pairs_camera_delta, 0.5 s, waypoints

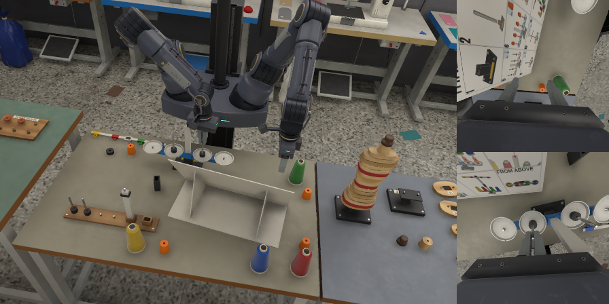R -102 -44 1388, -6 71 70, -96 -24 16, 6. L 186 35 1215, -6 71 70, 15 -69 71, 60. Base. Camera 1099, 6 -71 -70

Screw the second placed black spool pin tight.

R: position x=+0 y=+0 z=+0 rotation rx=-3.9 ry=+44.2 rz=+44.0 grip=-6 | L: position x=+0 y=+0 z=+0 | base forward=+0 left=+0 turn_left=+0.0
